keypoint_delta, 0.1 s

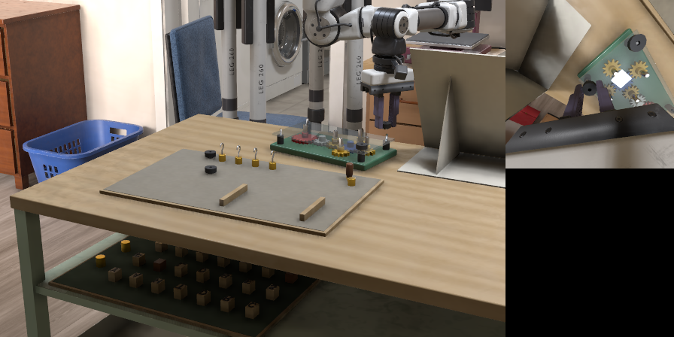R 297 520 1842, 0 100 0, -92 0 -39, 25. Base. Camera 604, 0 32 95, 100 1 0

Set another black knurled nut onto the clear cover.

R505504501479499492524500512 B500500500
